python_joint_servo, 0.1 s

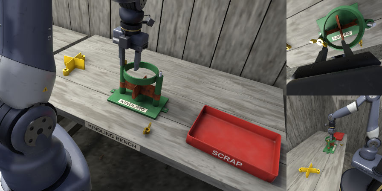R joints -18 23 92 0 64 -2, 446 131 948, 1 1 -100, 35 -94 0, 48. Torso joints 437. Base. Camera 21 -398 1322, 56 58 -60, 76 -64 8
arm.servo_j([-0.323, 0.396, 1.610, 0.005, 1.125, -0.039])
arm.gripper.move(0.048)
torso.move(0.437)
base.move(0.000, 0.000, 0.000)

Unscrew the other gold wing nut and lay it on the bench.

arm.servo_j([-0.297, 0.444, 1.539, 0.004, 1.148, -0.002])
